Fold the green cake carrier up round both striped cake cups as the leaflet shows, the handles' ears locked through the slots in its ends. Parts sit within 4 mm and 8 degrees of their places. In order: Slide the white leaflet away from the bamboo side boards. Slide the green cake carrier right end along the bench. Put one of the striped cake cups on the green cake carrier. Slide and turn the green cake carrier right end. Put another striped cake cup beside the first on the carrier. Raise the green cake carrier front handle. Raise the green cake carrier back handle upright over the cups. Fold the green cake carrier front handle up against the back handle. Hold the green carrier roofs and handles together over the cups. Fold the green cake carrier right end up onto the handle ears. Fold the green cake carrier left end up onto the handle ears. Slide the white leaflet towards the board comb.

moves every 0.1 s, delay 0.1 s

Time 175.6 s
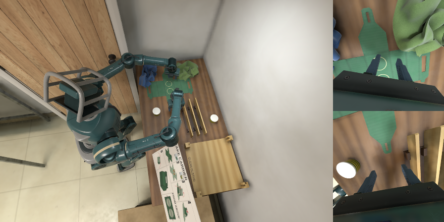C566 R526778377500600500599500516070e511706305 L527784454515597518594492468044e445721439

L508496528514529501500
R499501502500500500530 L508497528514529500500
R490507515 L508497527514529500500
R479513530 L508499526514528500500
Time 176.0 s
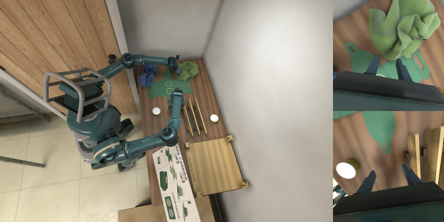C566 R526779380500600500599500516082e511707308 L536782462533591525571494430044e444722440

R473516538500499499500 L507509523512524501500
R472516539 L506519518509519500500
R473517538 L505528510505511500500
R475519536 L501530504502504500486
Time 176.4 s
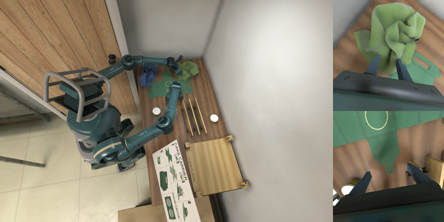C566 R524786399500600500599500517100e503716329 L542789468545586525549500413044e445728439

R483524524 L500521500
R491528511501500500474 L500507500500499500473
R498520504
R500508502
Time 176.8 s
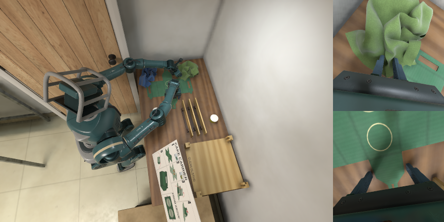C566 R523795407500600500599500517086e496725339 L542793468546585525549500413016e446731437

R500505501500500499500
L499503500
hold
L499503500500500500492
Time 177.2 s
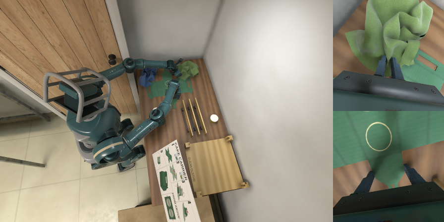C566 R523795407500600500599500517083e496725339 L542793468546585526549500413016e446731438

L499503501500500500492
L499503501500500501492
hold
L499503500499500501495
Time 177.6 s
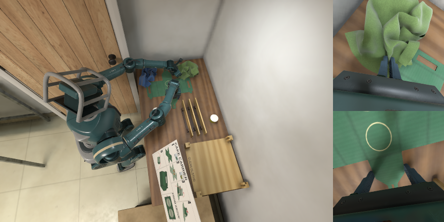C566 R523795407500600500599500517083e496725339 L542793468546585526549500413007e446731438

hold
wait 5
L499502501
hold
hold
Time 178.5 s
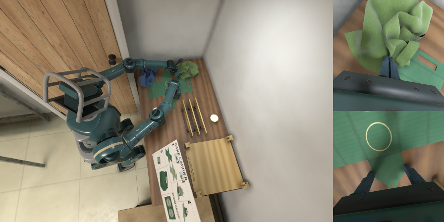C566 R523795407500600500599500517083e496725339 L542793468546585525549500413002e446731438

R500503499
R500501497500502499500
R500501493500504499500
R500501489499505500500
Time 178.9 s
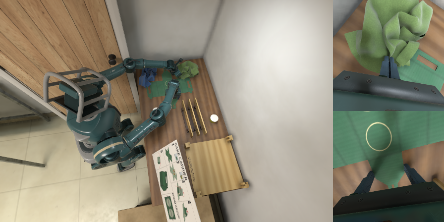C566 R522795407501600500599499516083e498724337 L542793468546585525549500413002e446731438

R500501487499507500500
R500501485499508500500
R501501484500509499500
R501501484499510499500
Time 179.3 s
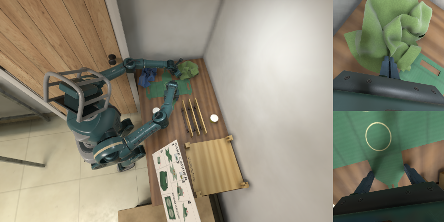C566 R519795403500600501600500509084e502721331 L543793467546585525549499413002e446731438

R500501485499509500500
R499501487499507500500
R499501491499505500500
R501501494499505499500
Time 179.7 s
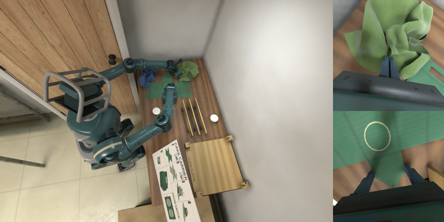C566 R516795399500600501600500501084e504718327 L543793467546585525549499413002e446731438

R502501496
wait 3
L497502502
hold
L497501502
R502501497499504500500 L496500502
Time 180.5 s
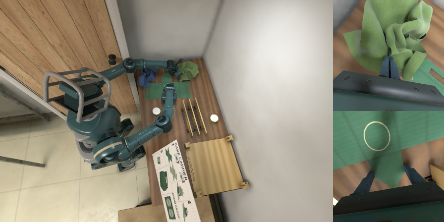C566 R515795398500600501600500499084e505718327 L543793467546585525549499413002e446731438

R502501495499505500500 L495500503
R501501493499506499500 L495500504
R499501493500504499500 L497500503
R498501493500503500500 L497500502
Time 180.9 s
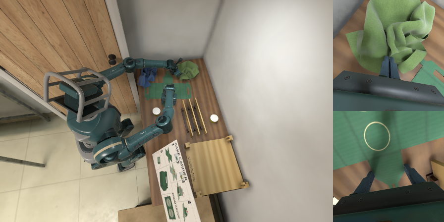C566 R515795397501600500600499493084e505717325 L542793469545585525549500413002e445731438

R498501493499503500500 L497500502
R498501494499502500500e501496499 L498500502
R498501495500501500500e501495499 L498500501
R499501497500501499500 L499500500
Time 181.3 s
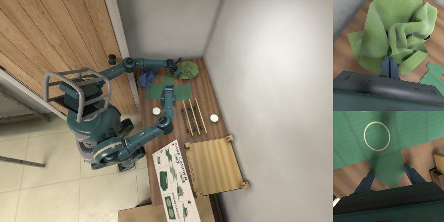C566 R513795395500600500599500490084e506715324 L541793470545585525549500413002e445731439

R499501498
hold
R499501499500500500500
hold
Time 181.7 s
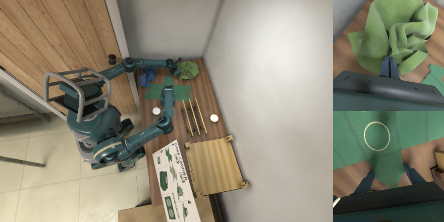C566 R512795394500600500599500488084e506715324 L541793470545585525549500413002e445731439

hold
hold
Le502495500
Le504491500
Le504489499
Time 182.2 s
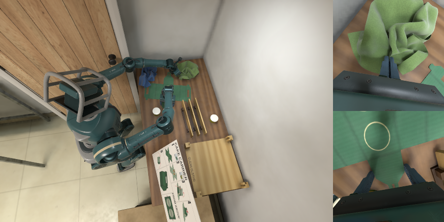C566 R512795394500600500599500488084e506715324 L541793470545585525549500413002e445729439

Le505490499
Le505489498
Le506490498
Le506491498
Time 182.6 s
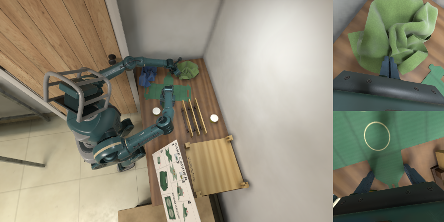C566 R512795394500600500599500488084e506715324 L541793470545585525549500413002e447725437

L500500501e506492498
Le506492497
Le505494498
Le503495498
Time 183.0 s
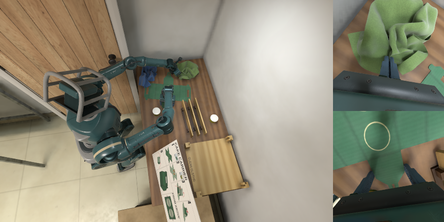C566 R512795394500600500599500488084e506715324 L541793470545585525549500413002e448723435

Le503495498
Le503495498
Le503495498
Le503495498
Le503495498
R500501500500500500516e500500499 L500500500500500500538e503495498
Re500501500
hold
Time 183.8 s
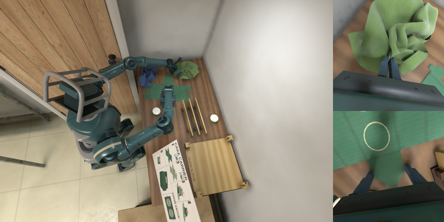C566 R512795394500600500599500488096e506715324 L541793470545585526549500413015e448722435

hold
hold
hold
R499499500 L499499500
